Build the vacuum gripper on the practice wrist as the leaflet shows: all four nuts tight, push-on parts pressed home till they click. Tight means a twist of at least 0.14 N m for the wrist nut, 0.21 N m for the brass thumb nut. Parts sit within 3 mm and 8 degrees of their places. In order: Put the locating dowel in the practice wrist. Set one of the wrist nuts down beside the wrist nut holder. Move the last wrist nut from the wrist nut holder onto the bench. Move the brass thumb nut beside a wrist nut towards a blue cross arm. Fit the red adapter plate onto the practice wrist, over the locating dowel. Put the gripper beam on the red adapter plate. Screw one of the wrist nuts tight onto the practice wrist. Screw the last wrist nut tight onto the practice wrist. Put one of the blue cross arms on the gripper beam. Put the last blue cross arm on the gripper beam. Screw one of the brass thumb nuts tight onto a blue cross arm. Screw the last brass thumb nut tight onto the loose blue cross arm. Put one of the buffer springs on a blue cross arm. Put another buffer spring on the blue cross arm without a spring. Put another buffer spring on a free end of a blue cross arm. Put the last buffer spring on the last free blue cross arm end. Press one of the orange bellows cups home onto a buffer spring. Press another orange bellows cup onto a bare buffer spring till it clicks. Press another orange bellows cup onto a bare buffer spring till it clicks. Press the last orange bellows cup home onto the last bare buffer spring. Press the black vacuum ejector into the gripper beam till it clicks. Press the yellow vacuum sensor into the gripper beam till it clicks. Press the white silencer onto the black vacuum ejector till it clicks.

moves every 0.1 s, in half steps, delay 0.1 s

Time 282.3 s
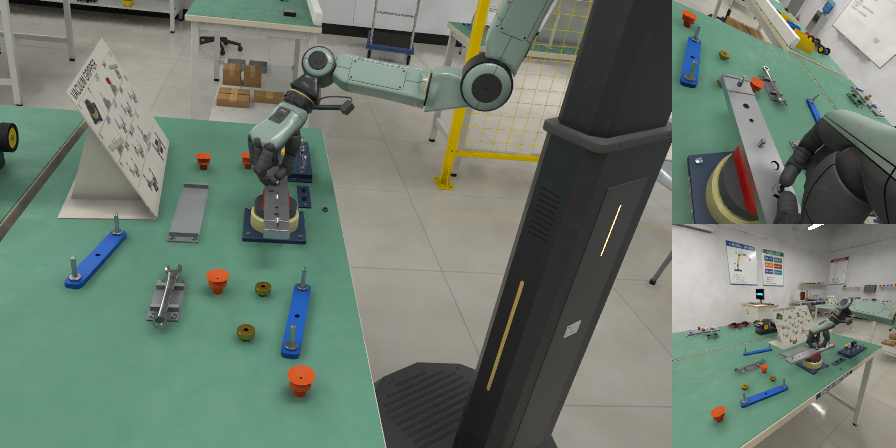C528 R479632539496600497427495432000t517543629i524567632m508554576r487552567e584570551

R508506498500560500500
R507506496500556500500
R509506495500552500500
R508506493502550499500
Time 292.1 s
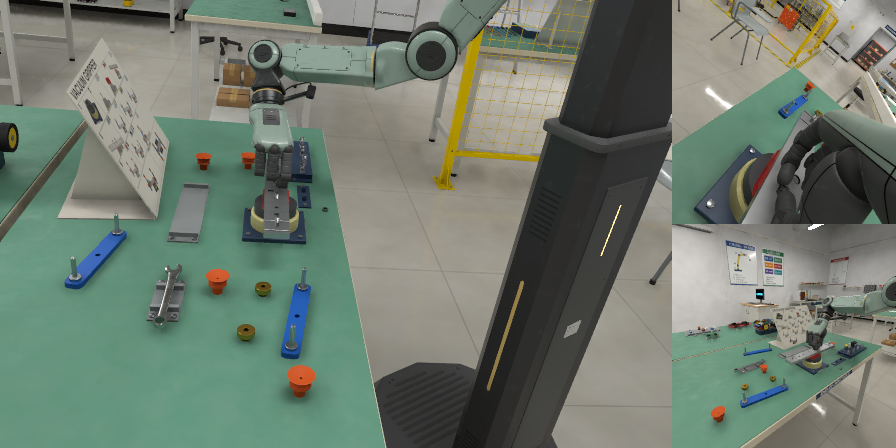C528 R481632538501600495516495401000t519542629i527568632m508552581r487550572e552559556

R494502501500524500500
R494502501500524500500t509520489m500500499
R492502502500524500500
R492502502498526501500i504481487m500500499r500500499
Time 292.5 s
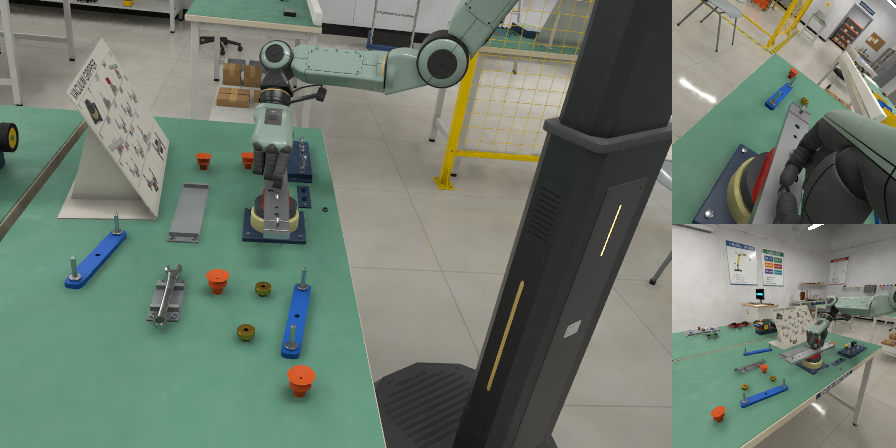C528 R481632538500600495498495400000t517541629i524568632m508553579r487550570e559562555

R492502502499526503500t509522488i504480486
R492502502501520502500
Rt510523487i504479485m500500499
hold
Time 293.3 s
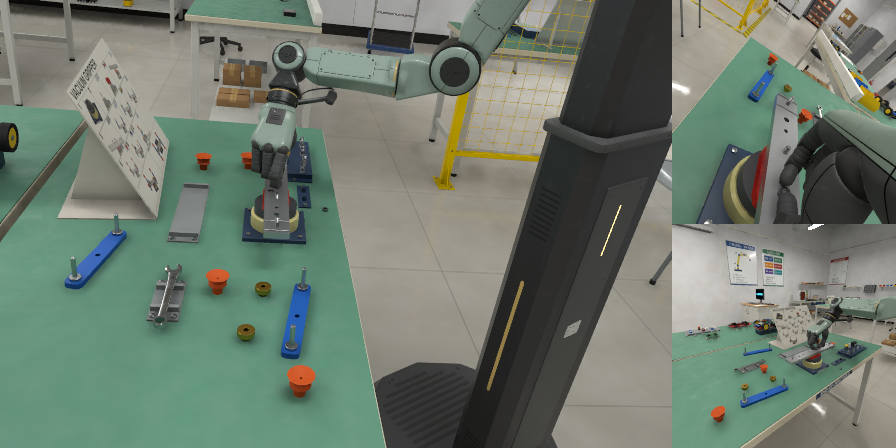C528 R481632538499600495483495402001t517541629i525568632m508554577r487551569e564564555

Rt500499500i500501500m500499501r500499501
hold
R497502502500488500500t499498500i499501500
R500500500500466500500t500498500i500502500
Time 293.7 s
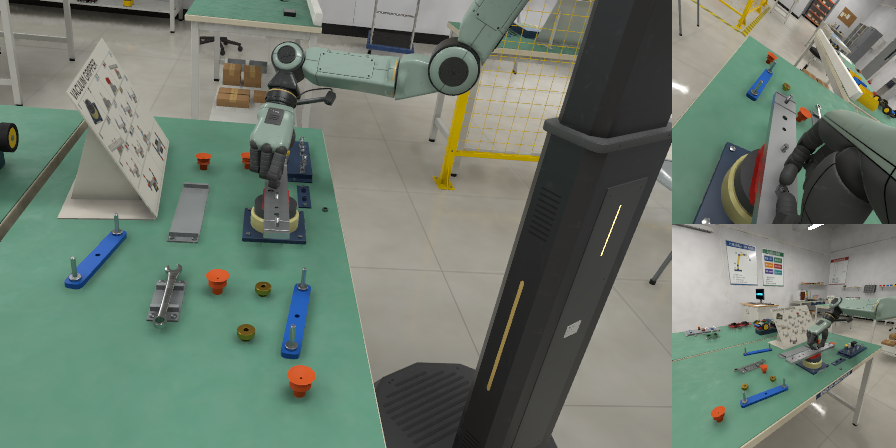C528 R480632538499600495483495402001t518541629i525569632m508553578r487550570e564564555

R502500499500450500500t500495500i500506500
R500500500500446500500t502495500i499509499m500499505r500499505
R499498498499458498500t503497500i499506499m500500507r500499507
R499498498499480498500t504500500i499502499m500499508r500499507
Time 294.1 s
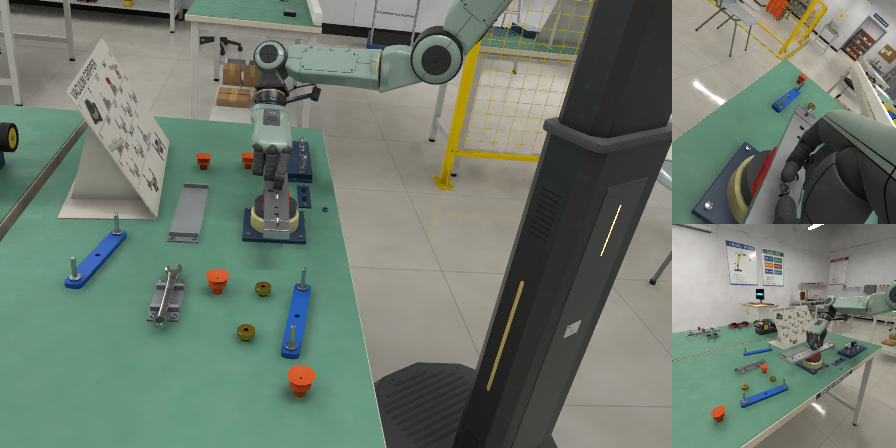C528 R480633538500600495516495401008t518536629i524575632m508553579r487550571e553559556

Rm500500506r500499505
R503498501m500500504
Ri500499500r500500502
Rt501503500i501496500m500500502
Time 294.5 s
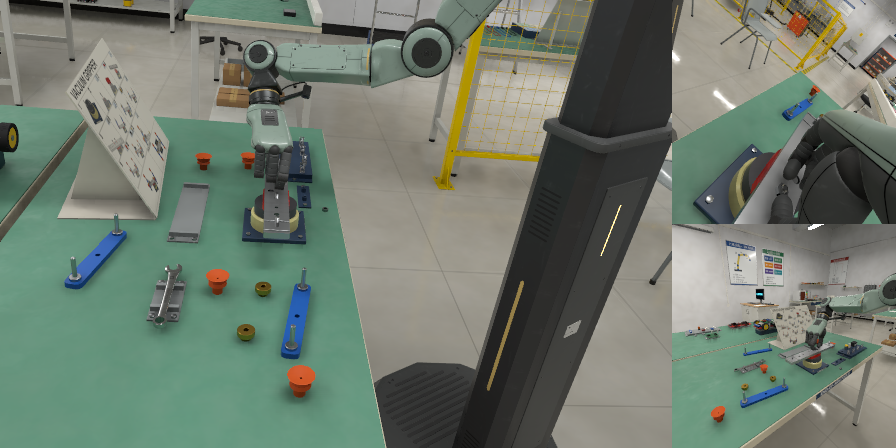C528 R480632538501600495524495403009t522536629i523577631m508552588r487548579e549557556

R500502500t501504500i501495500r500500501
R502502499500506500500i500495500
R503500501500514500500i500495500
R501500502500518500500t500501500i501495500
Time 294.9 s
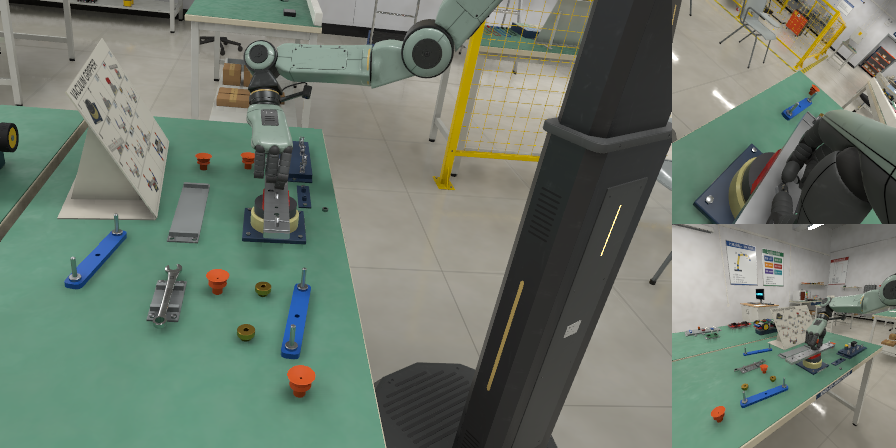C528 R480633537501600495521495402003t523540629i524572631m508552590r487548580e551558556

R500500500500520500500t500502500i501495500
R500500500500520500500t500503500i501495500
R498500501500520500500t500500499i500499499
R501502502500520500500t501509495i502491494m500500498r500500498
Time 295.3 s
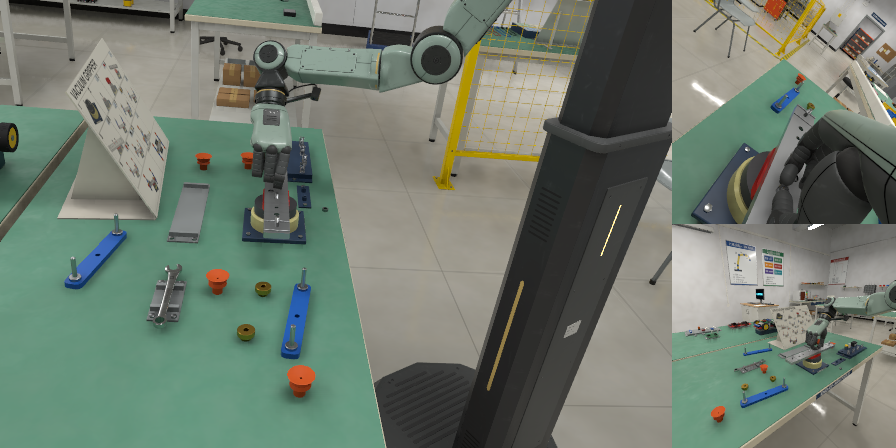C528 R480632538500600495508495400000t522541629i525568632m508552590r487548580e555560556

R501502502500520500500t502518490i503483488m500499496r500500496
R501500502500520500500t503522488i504478485
R501500502500520500500t503524486i504476483m500500496r500500496
R501502502500520500500m500500496r500500497
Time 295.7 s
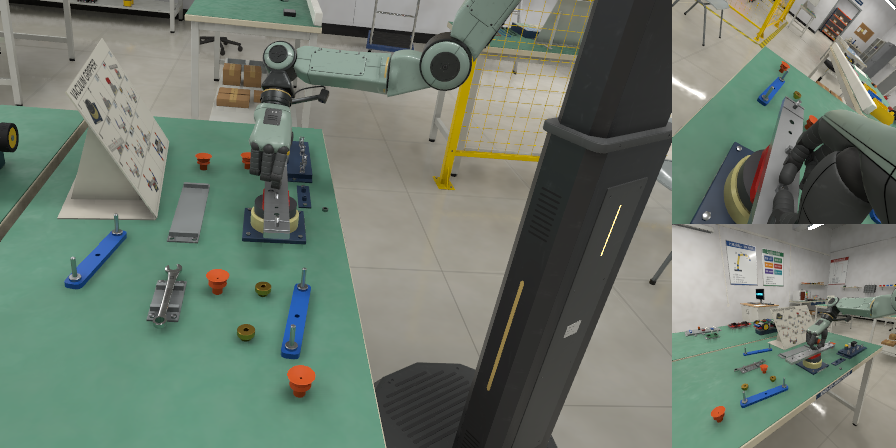C528 R480632538500600495492495400000t522541628i526569631m508551587r487548576e560562555

R501502502501520502500t505523486m500500496r500500497
R498502501501516502500m500500496r500500497
R498502501500508500500
Rm500500496r500501497
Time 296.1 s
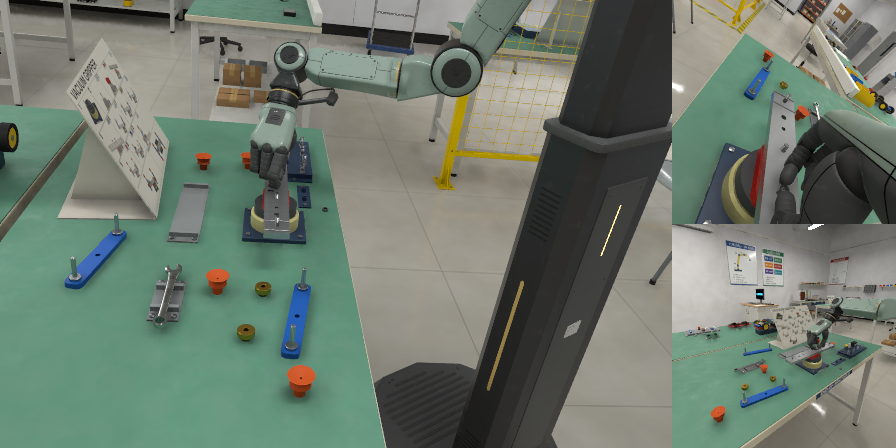C528 R480632538499600496479495402000t520541628i525569632m508552582r487548573e565565555

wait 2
Rt503513494i502487492
Rt499500500i500499500m500500502r500499501
Rt500499500i500501500
hold
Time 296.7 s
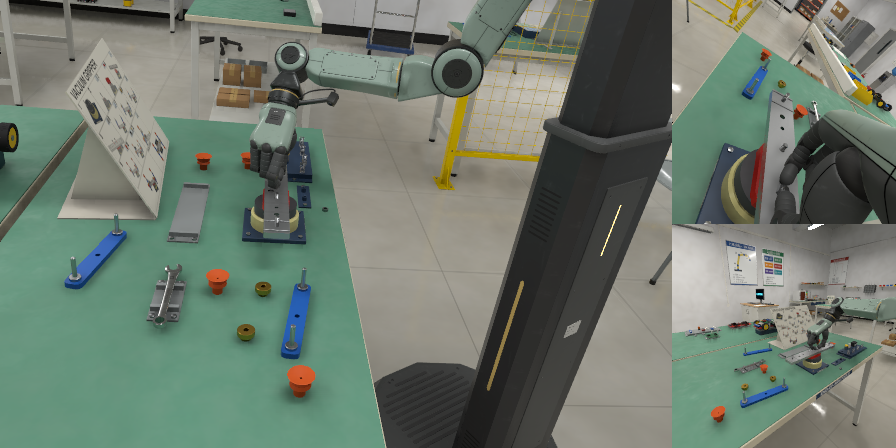C528 R480632538499600495478495403000t520541629i525569632m508551579r487549570e566565555

Rt500498500i500502500
Rt500498500i500502500
Rt500495500i499506500r500500501
Rt502492501i499509499m500500505r500500505
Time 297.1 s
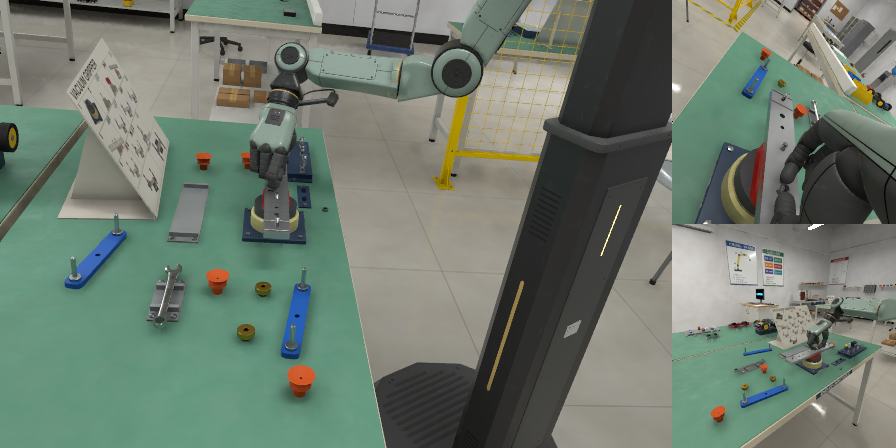C528 R480633538499600495478495403003t520539628i525571632m508552580r487548571e566565555

Rt502495500i499507499m500500507r500500506
Rt502498500i499503499m500501507r500500506
R500494500t501501500m500501505r500500504
R500482500r500500503
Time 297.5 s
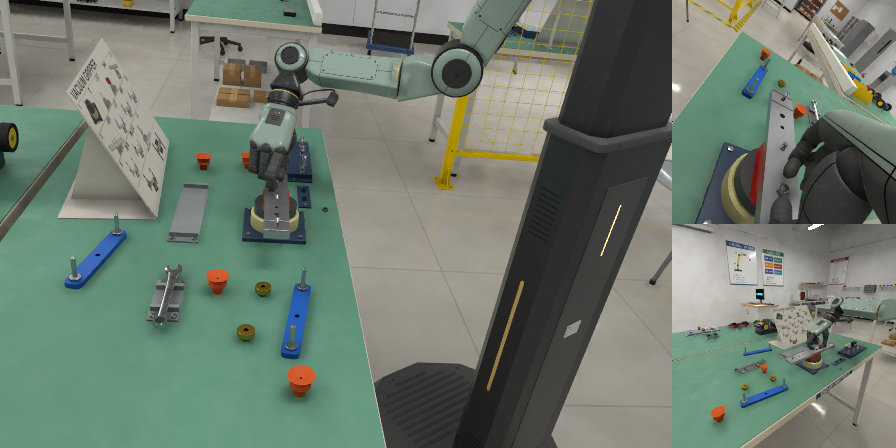C528 R480633538499600495478495403013t522534629i524579631m508552586r487548577e566565555

R500476500
R502478499
R502484499
hold
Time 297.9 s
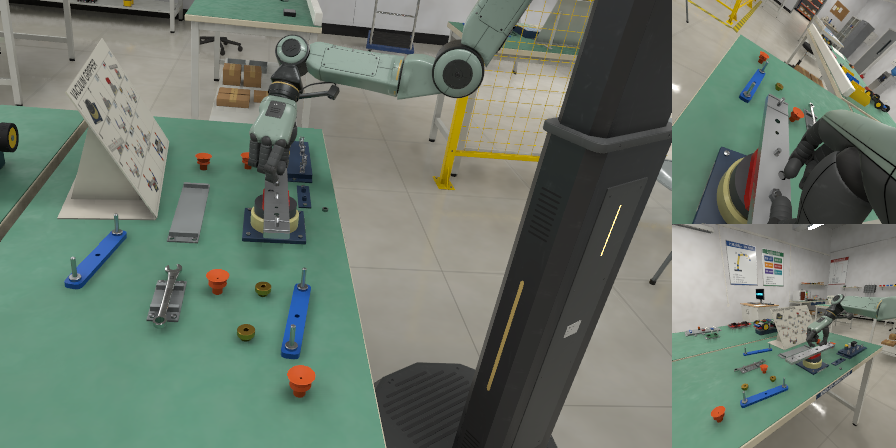C528 R480628538499600496478495403012t522534629i523579631m508552589r487548579e566565555

hold
hold
R521498508500508500500
R547498516500518500500
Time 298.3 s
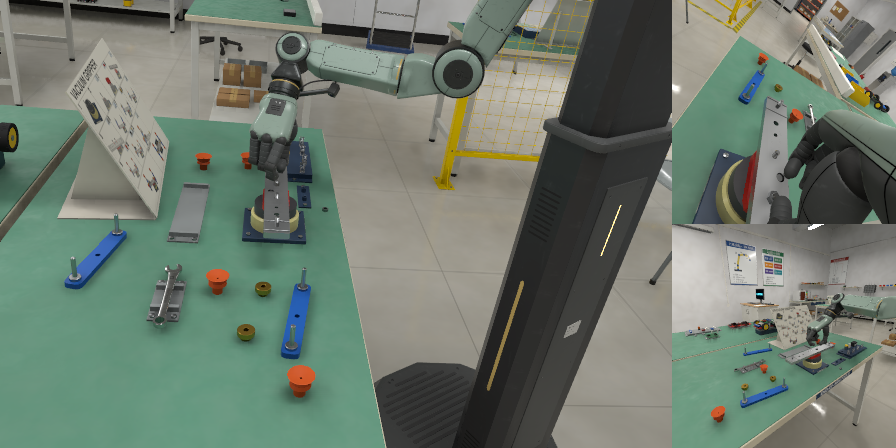C528 R482627539499600496475495403012t522535629i523579631m508552589r487548579e569566554

R569508522500526500500
R582522528500532500500
R580536536500534500500
R571546544500534500500
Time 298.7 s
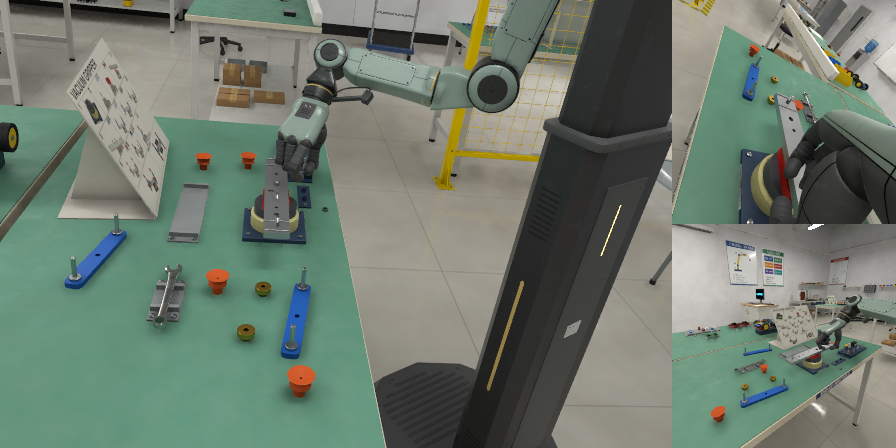C528 R498631545497600496454495411012t522535629i523579631m508552589r487548579e590570551

R545552552500532500500
R521552558500528500500
R505542551502522499500
R498530536502516499500
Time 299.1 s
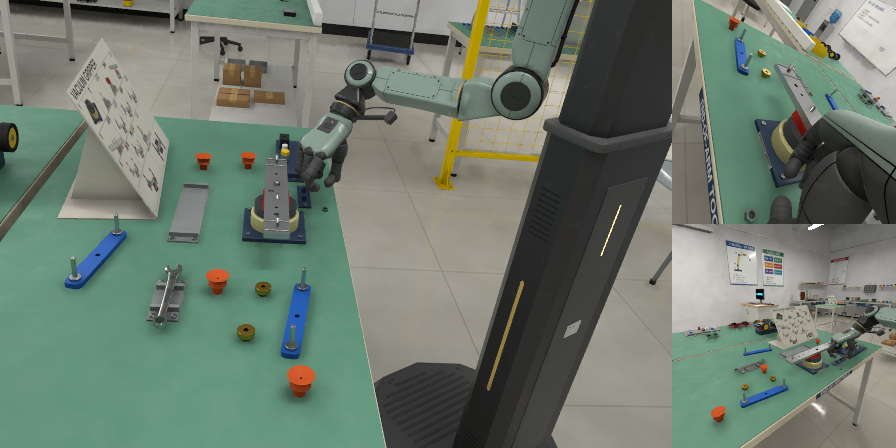C528 R504642557496600495436494423012t522534629i523579631m508552589r487548579e597571549

R495514519502508499500
hold
hold
hold
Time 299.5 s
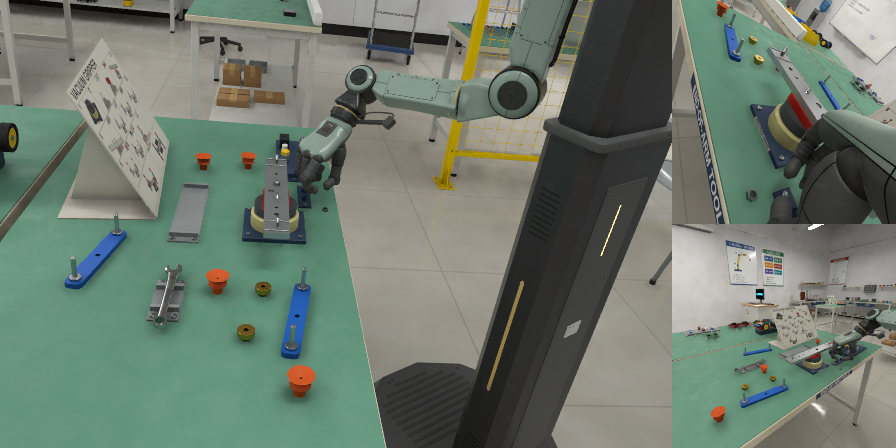C528 R504644559497600496433495426012t522534629i523579631m508552589r487548579e597571549

R509514492
R517530485500498500500
R516534484500496500500
R512532488
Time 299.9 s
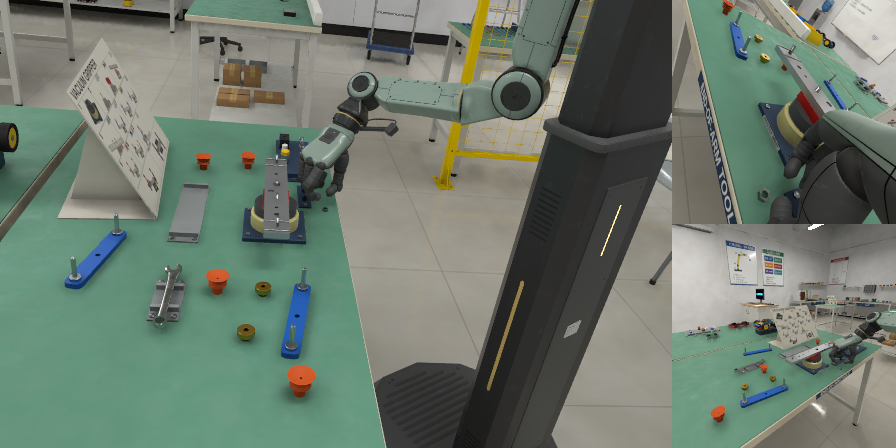C528 R506649557497600496434495425012t522534629i523579631m508552589r487548579e598571549

R506528494501498502500
R502524499
R500514500500500500500
hold
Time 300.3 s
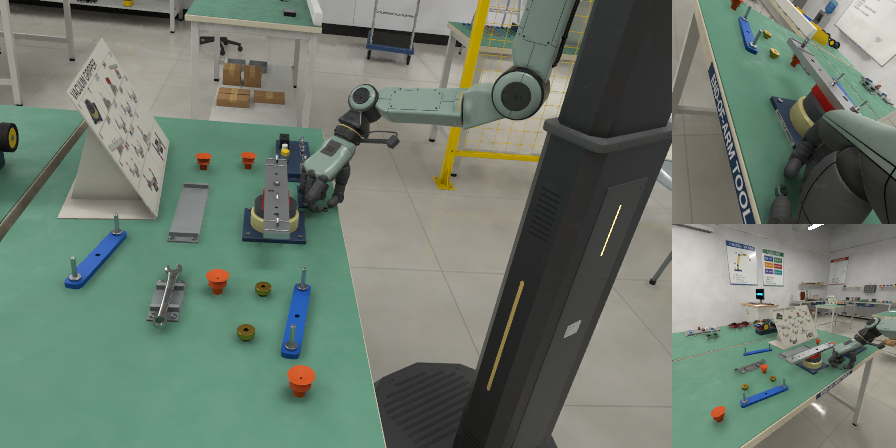C528 R507654556497600496435495424012t522534629i523579631m508552589r487548579e598571549

hold
Rt500501500i500498500
Rt500504500i500495500
hold
Rt500504500i500495500
Ri501495500
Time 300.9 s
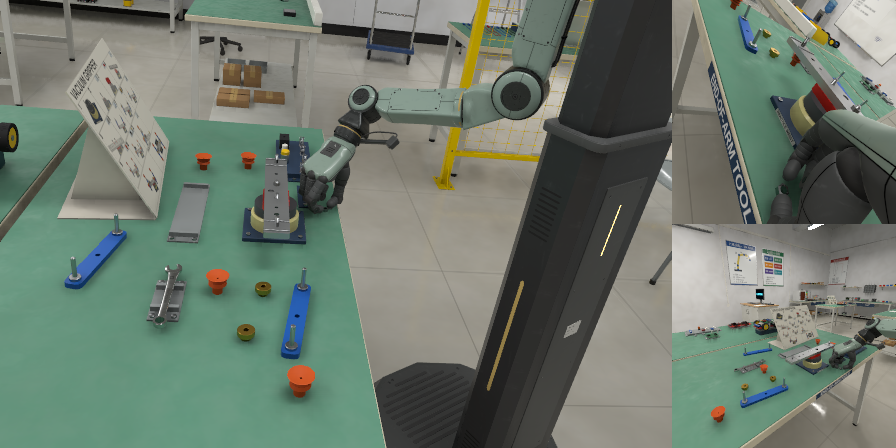C528 R507654556497600496435495424007t522537629i524575631m508552589r487548579e598571549

Ri501495500
Rt500502500i501495500
Rt500503500i500495500
Rt500504500i500495500
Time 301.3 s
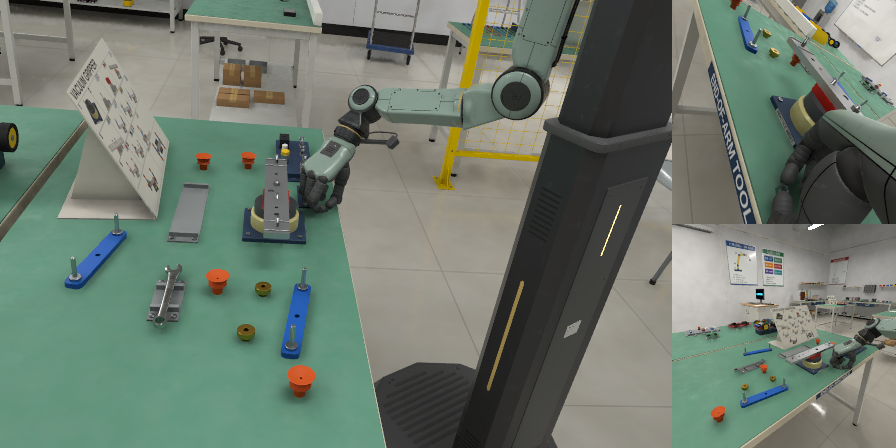C528 R507654556497600496435495424001t522540629i525568631m508552589r487548579e598571549

Rt500501499i500499499
Rt501503498i501497498m500500498r500500498
Ri501497497m500500496r500500496
Rt501504498i501495498
R500494500t500505498m500500496r500500496
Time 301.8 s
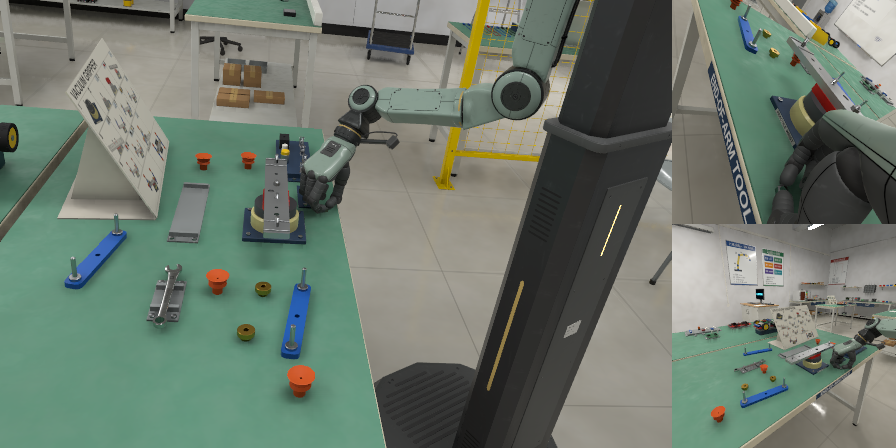C528 R507654556497600496435495424000t522541629i525567631m508552587r487548578e598571549

R500486500m500500496r500500497
R500482500m500500496r500500497
R500482500m500500496r500501497
R500490500
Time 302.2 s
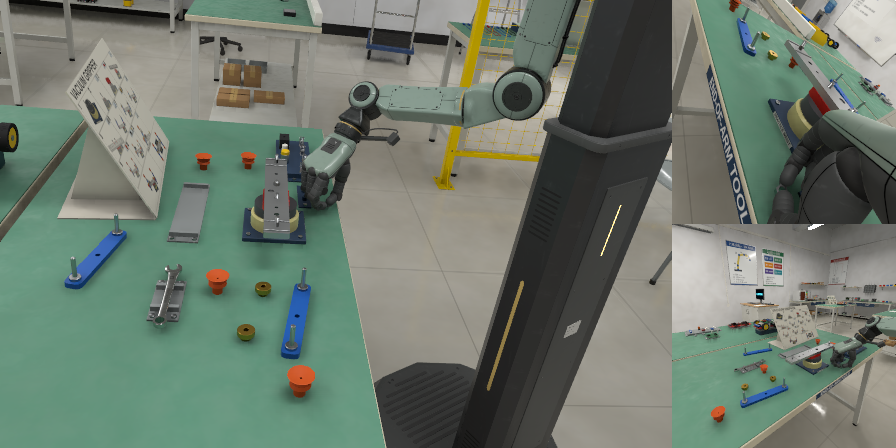C528 R507651556496600496435495424000t522541629i525567631m508552582r487548573e599571548

Rt501505498i501495497m500500496r500501497
hold
Rm500501497r500501497
R501496497500498500500
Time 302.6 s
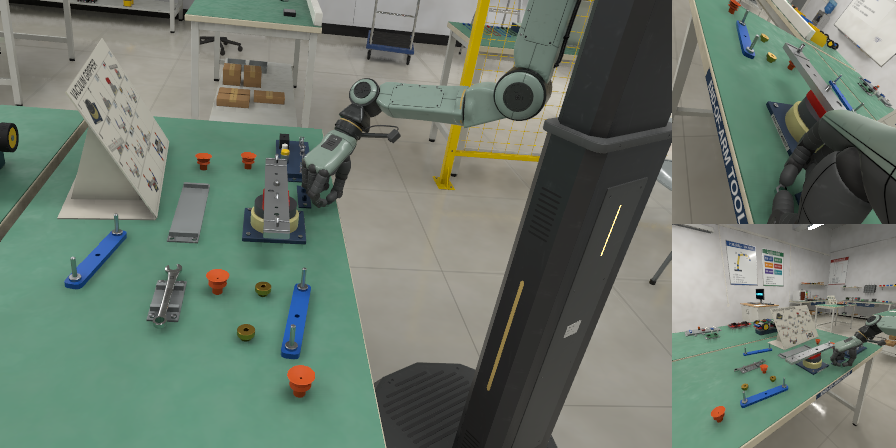C528 R507650556497600496435495424000t522541629i525567631m508552577r487550570e599571548

R502484480500490500500
R503468458500480500500r499502499
R497454441500472500500
R488446430500468500500
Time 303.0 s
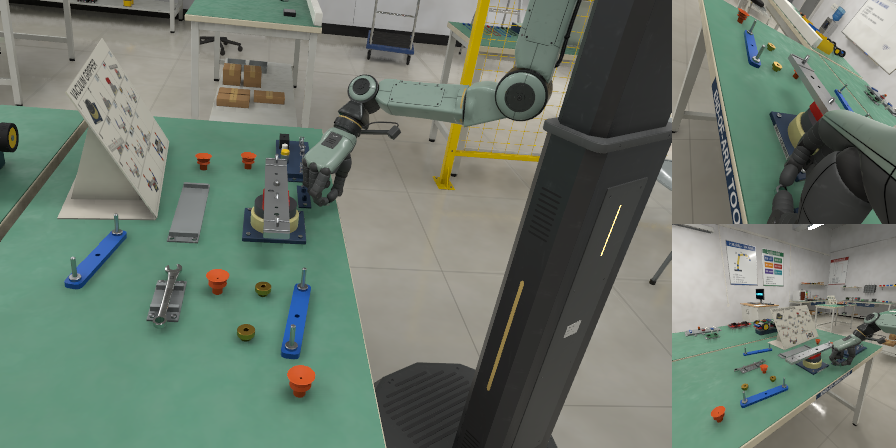C528 R508645550497600496443495418000t522541629i525567631m508553576r486551567e599571548

R470446431499464498500
R455448436497464499500
R440452443497464499500
R431458448497464499500
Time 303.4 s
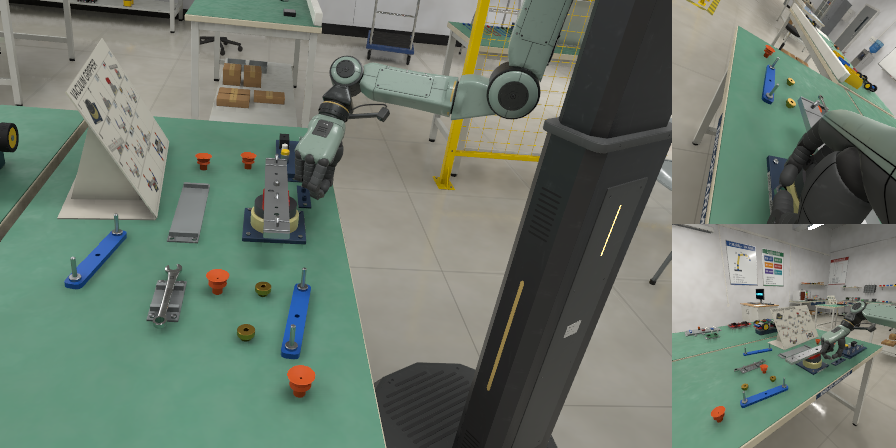C528 R500633535498600496467496406000t522541629i525567631m508553576r486552567e587570550

R426462454497464499500
R429470459497468499500
R441484468498474501500
R462498479498482501500
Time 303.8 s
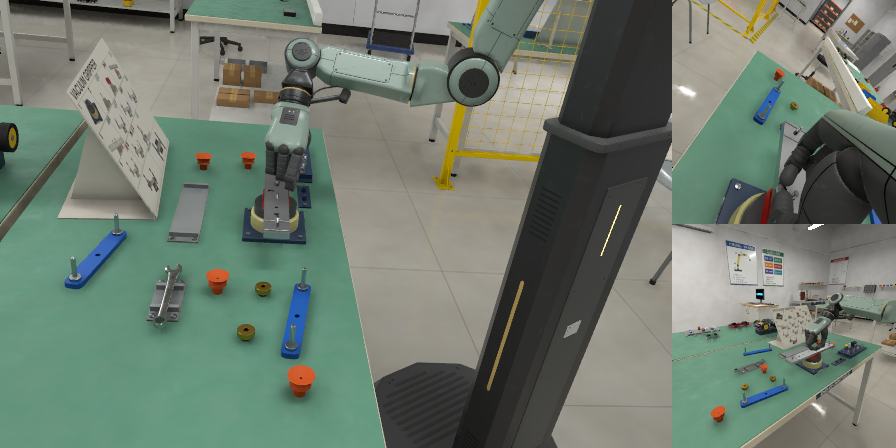C528 R485626525500600495492495400000t522541629i525567631m508553576r486552567e566565550

R480502491498490501500
hold
hold
hold
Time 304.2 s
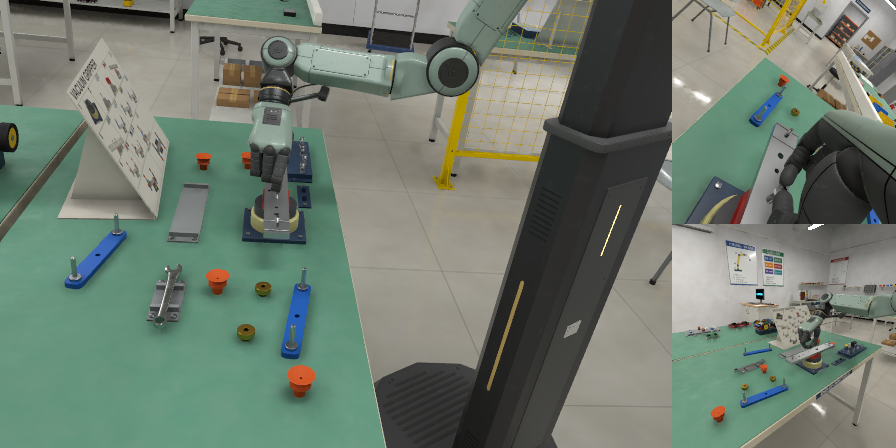C528 R481627522500600495499495400000t522541629i525567631m508553576r486552567e561563550

R500500500
R500504500
R503512501502502499500
R503516501
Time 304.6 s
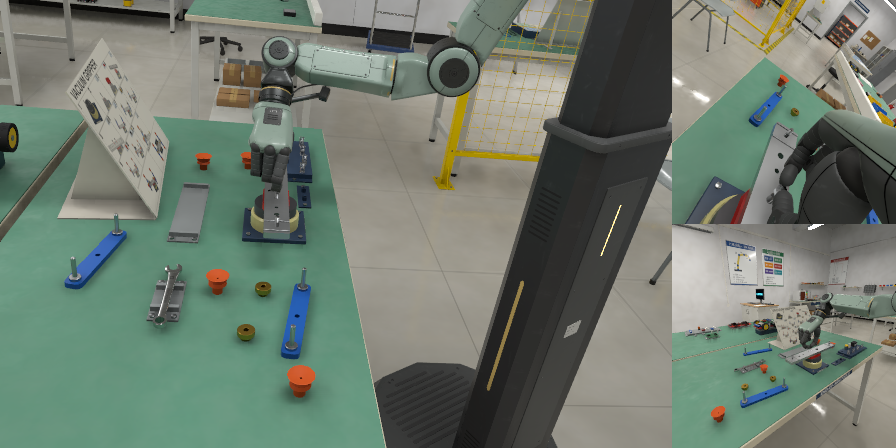C528 R481627523499600495499495400000t522541629i525567631m508553576r486552567e562563550

R500516500
R500512500
hold
hold
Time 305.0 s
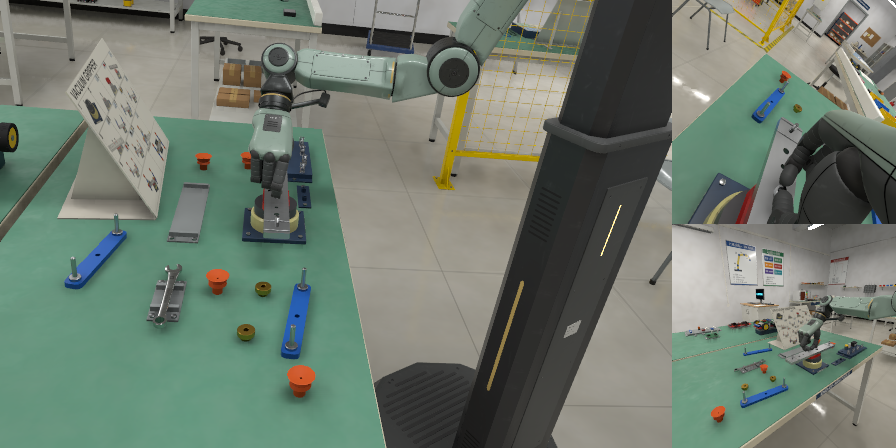C528 R481630523500600495498495400000t522541629i525567631m508553576r486552567e561563550

hold
R501500502500526500500t501506497i501493496r500499501
R501500502500554500500t502510496i502490495m500500501
R501500502500562500500t502512495i502488494
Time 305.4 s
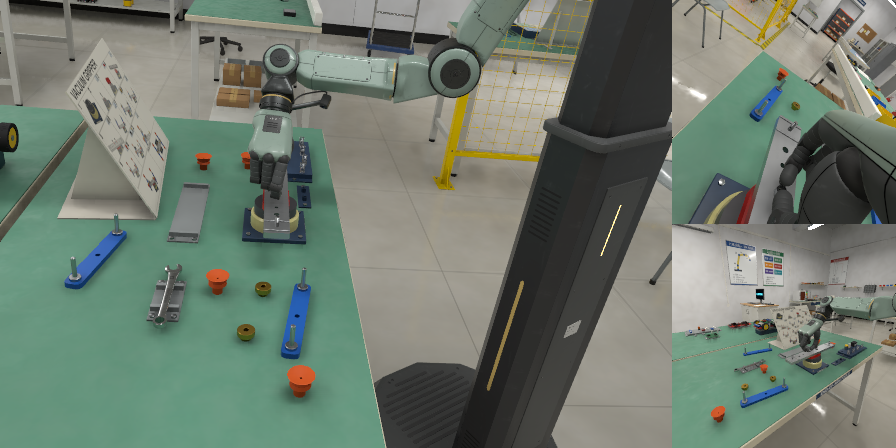C528 R481631523500600496490496401000t522541629i525567631m508553576r486552567e564564550

R501500502500562500500i502488493m500501500
R503502501500562500500
R503502501500564500500r500500499
R503502501501562502500t502512494
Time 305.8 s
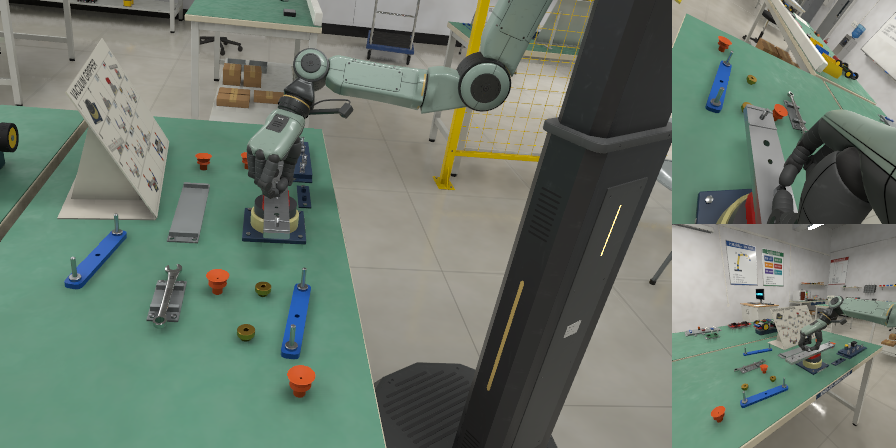C528 R481630523498600496445496416000t522541629i525567632m508554576r486551568e580569549

R503502501501560502500
R503502501500556500500
R503504501500552500500
R503504501501550502500
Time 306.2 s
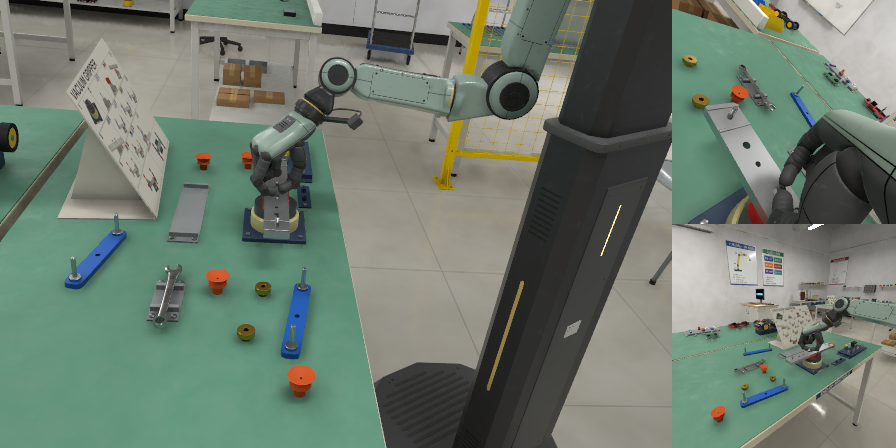C528 R481630524497600498414496449001t522541629i525567632m508554576r486551567e592571547

R502504499501548502500
R502504499500548500500
R502504499500548500500
R502504499502546499500
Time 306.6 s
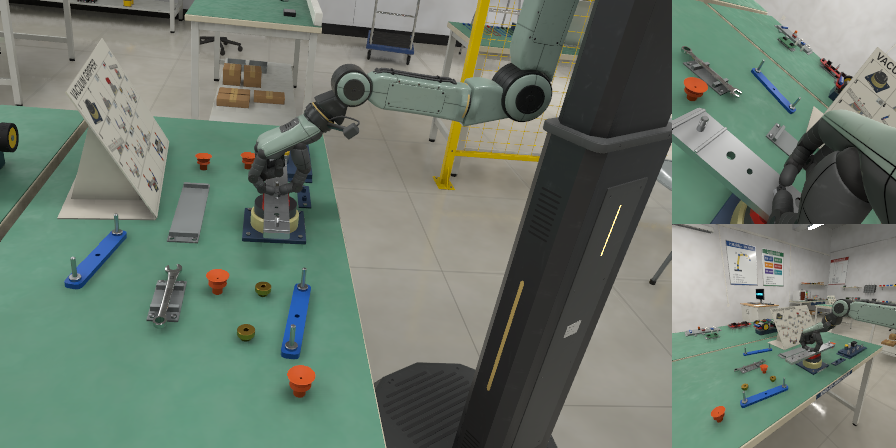C528 R481630524495600499401495489001t522541629i525567631m508554576r486551567e598571547

R502504499502546499500
R502504499500550500500
R502504499500552500500
R502504499502554499500
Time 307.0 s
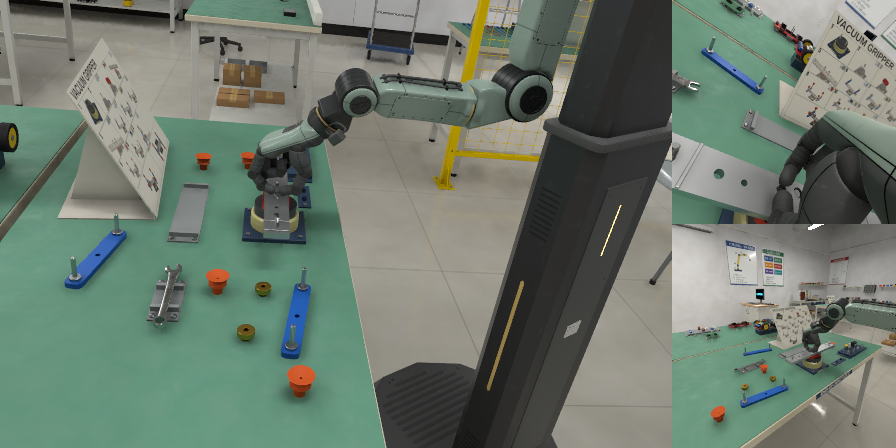C528 R482630524495600500402495521001t522541629i525567631m508554576r486551567e597571547

R502504499502560499500
R502504499502562499500
R502504499502562499500
R501504497502564499500
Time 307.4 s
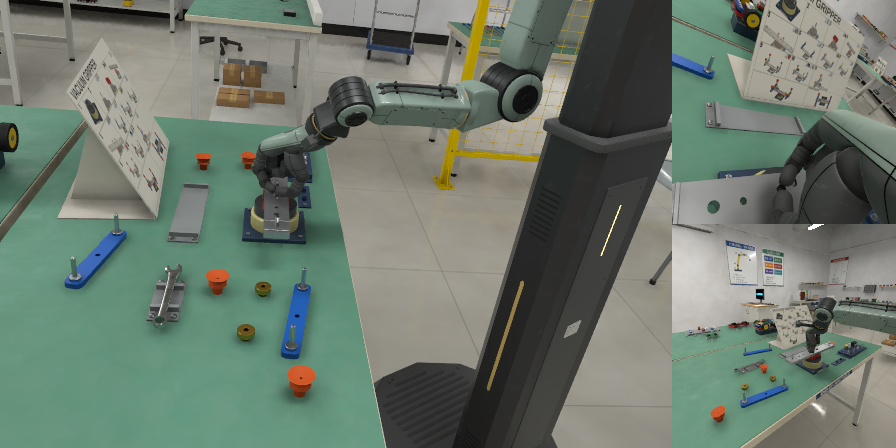C528 R482630524496600502421495561001t522541629i525567631m508554576r486551567e590570543

R501504497501564497500
R501504497501564497500
R501504497501564497500
R501502497501562497500
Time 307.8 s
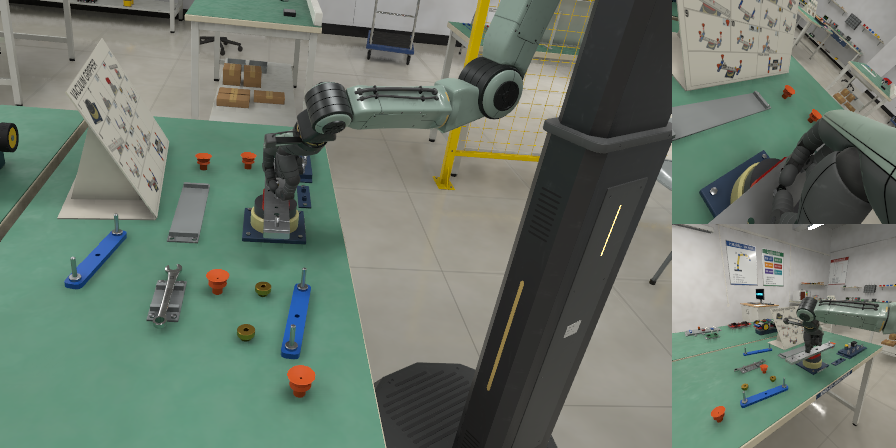C528 R482630524497600504464495593001t522541629i525567631m508554576r486551567e573566533

R501502497501562497500
R499502498502562499500
R499502498502562499500
R499502498501564497500
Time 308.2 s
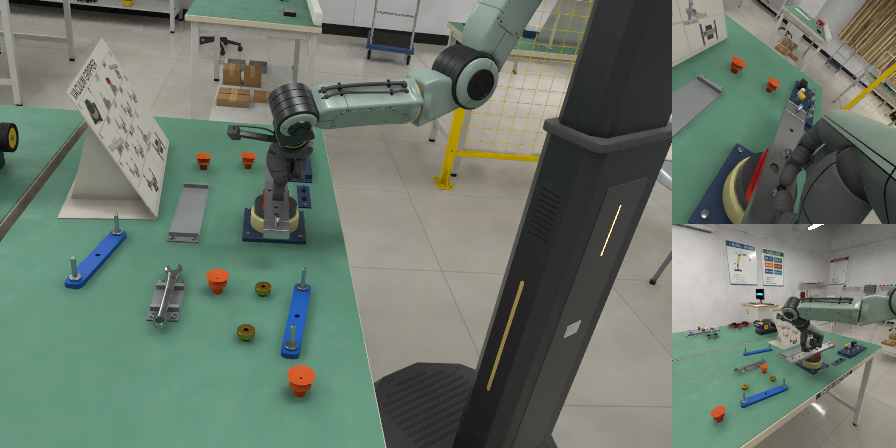C528 R483630524499600505511495599001t522541629i525567631m508554576r486551567e558560527

R499502498499564498500
R499500498499546498500
R497500499501520497500
hold
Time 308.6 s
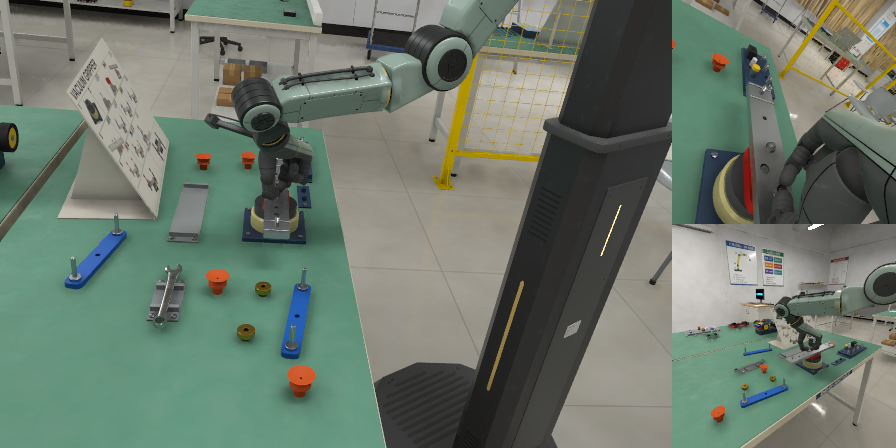C528 R483630524501600504546496588001t522541629i525567631m508554576r486551567e548554525

hold
R500502500t501509496i501491495
R499504498t500503499i500497499
Rt500499500i500501500
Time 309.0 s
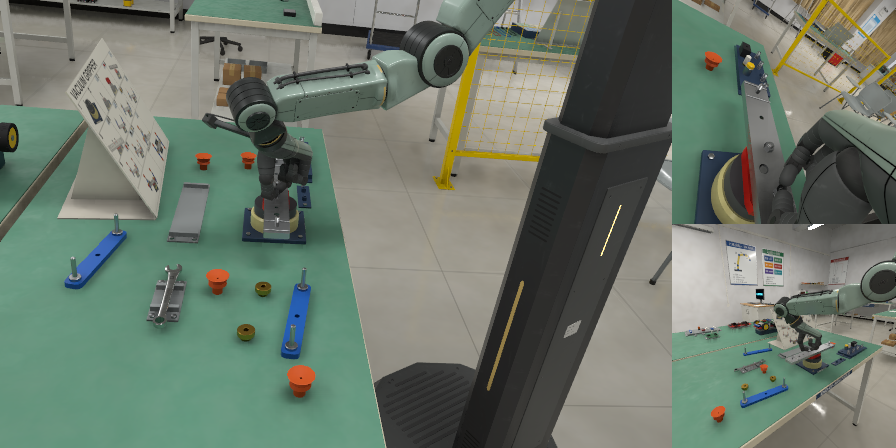C528 R483631524502600505548495588001t522541629i524567631m508554576r486551567e547553524

R502504499500494500500
R502504499500472500500t500498500i500501500
R501502502500450500500t500498500i500502500
R501502502498438501500t500496500i500504500
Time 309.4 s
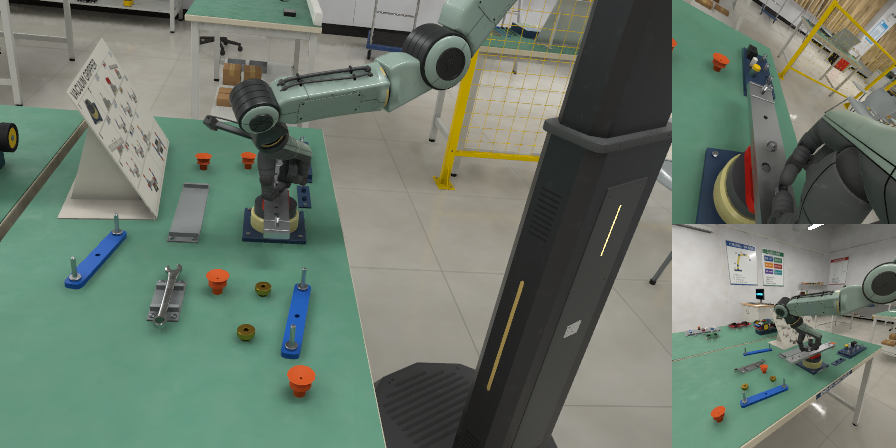C528 R483631523502600505540495592002t522540629i525569631m508554576r486551567e550555525

R501502502498436501500t500494500i499509499m500499504r500499504
R501500502500436500500t500496500m500500507r500499506
R499500503501436502500t500499500i499504500m500500507r501499506
R499502503501436502500m499500507r501499507
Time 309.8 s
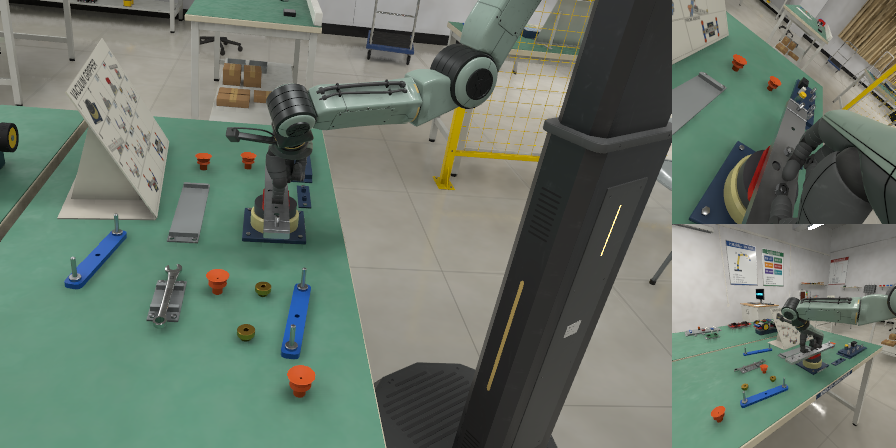C528 R483631524500600504493496600011t522535629i524576631m508554580r486550571e565563530

R501502502499436503500t500502500i500499500m499499506r500499506
R501500502499436503500m500499505r500499505
R499500503499436503500m500499503
R498502501498436501500
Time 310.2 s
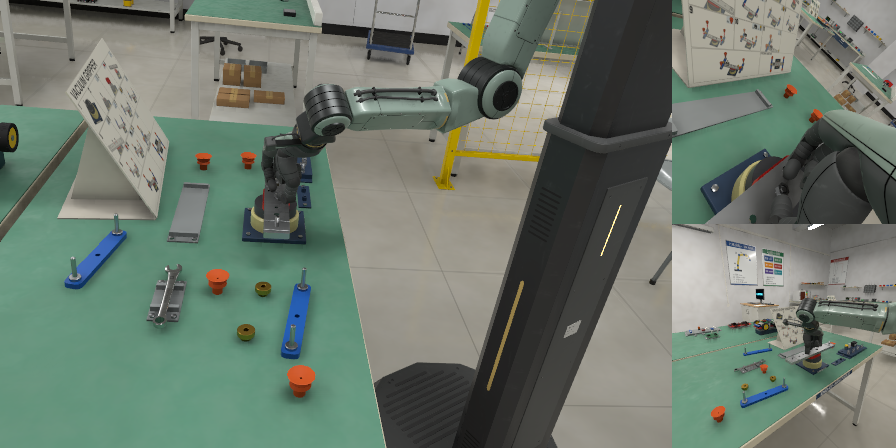C528 R483631524498600504446495584010t522536629i524577631m508553588r486549578e580568537

R498502501498436501500
R498500501499438503500
R499500503499440503500
R499500503498444501500
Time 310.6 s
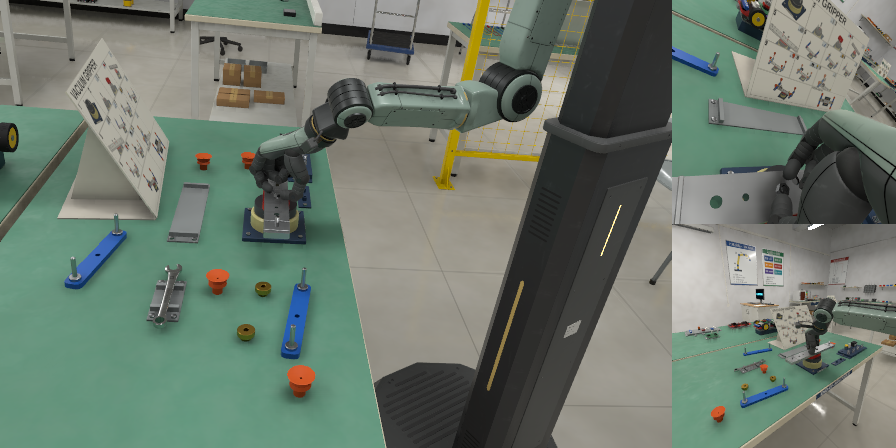C528 R482631524496600503410496544009t522537629i524577631m508552589r487549579e594571545

R498500501498448501500
R497500499498452501500
R497500499498454501500
R499500498498454501500
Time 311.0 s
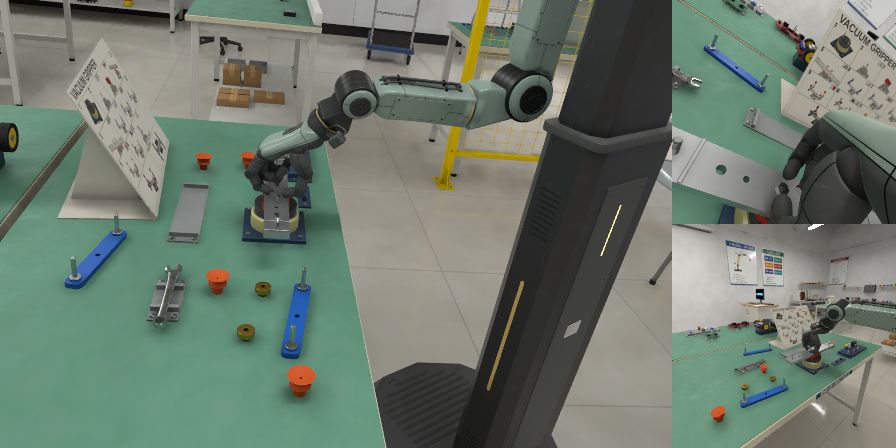C528 R482631524496600501400496506009t522537629i524577631m508552589r487549579e598571547

R500500500498454501500
R498500501498454501500
R497498499498456501500
R499500498498454501500
